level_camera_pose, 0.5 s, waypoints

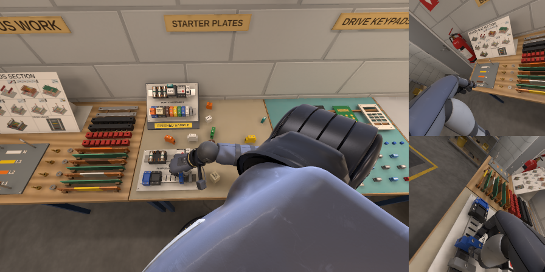R -100 672 235, -4 100 2, -100 -4 2, 2, tips 15 34 124, 16 58 125, 7 45 63, -10 43 56, -22 41 51. L -567 297 2, 0 100 0, 70 0 -72, 96, tips 15 12 123, 21 -106 124, 4 -106 125, -13 -107 122, -28 -104 102. Base. Head -44 57. Camera 728, 0 84 54, 100 0 0
R475668309496600502400496502002t500500500i500500500m500500500r500500500l500500500 L358574250500600500570500428096t500500500i500500500m500500500r500500500l500500500 B500500500 E500500

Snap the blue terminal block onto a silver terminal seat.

R475666309498600501400497502007t500497500i500503500r500500499 L358574251500600500570500428096
